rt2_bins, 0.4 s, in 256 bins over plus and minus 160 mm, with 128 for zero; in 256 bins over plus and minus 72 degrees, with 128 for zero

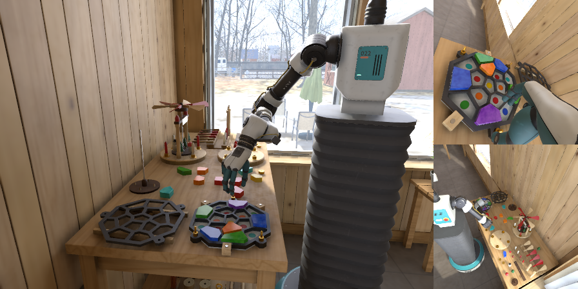R 316 -384 81, -1 -4 -100, 94 -33 0, 60, tips 15 9 124, 24 84 126, 6 84 125, -10 41 66, -21 39 59. Base. Camera 1131 -130 489, -89 -36 -29, -37 93 0

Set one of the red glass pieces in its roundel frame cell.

0 74 112 119 130 127 104 95 128 128 128 128 128 128 128 128 128 128 128 128 128 128 128 128 128 128
